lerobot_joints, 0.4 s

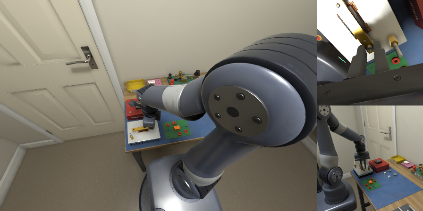R joints -27 10 118 0 52 133, 309 126 72, 0 -1 -100, 96 -27 0, 15. Torso joints 408. Base. Camera 14 141 624, 60 -10 -80, -17 -99 0
{"j1.pos": -26.9, "j2.pos": 9.9, "j3.pos": 117.9, "j4.pos": -0.4, "j5.pos": 52.5, "j6.pos": 132.7, "grip.pos": 14, "t1.pos": 408.2, "forward.pos": 0.0, "left.pos": 0.0, "turn_left.pos": 0.0}

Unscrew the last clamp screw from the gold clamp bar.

{"j1.pos": -26.8, "j2.pos": 9.6, "j3.pos": 118.2, "j4.pos": -0.2, "j5.pos": 52.2, "j6.pos": 166.7, "grip.pos": 14, "t1.pos": 408.2, "forward.pos": 0.1, "left.pos": 0.0, "turn_left.pos": 0.0}
